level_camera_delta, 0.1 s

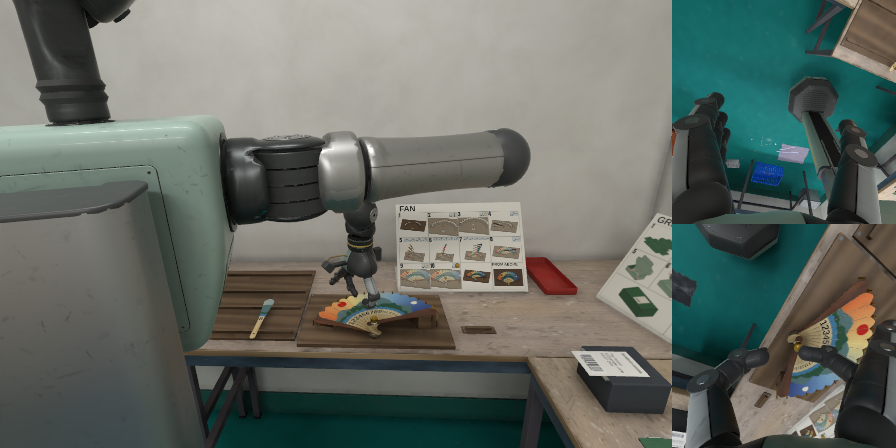R 36 485 797, -3 100 5, -49 -6 87, 30, tips 0 -25 129, 23 101 131, 0 23 131, -23 101 131. L -713 216 744, 1 100 -1, 99 0 17, 126, tips 0 76 145, 23 -74 147, 0 -74 147, -23 -74 147. Base. Camera 632, -2 33 94, 100 5 0

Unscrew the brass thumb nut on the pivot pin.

R499501502500500500501t500500500i500503497m500500500r500503497 L499501503500500500500 B546513455
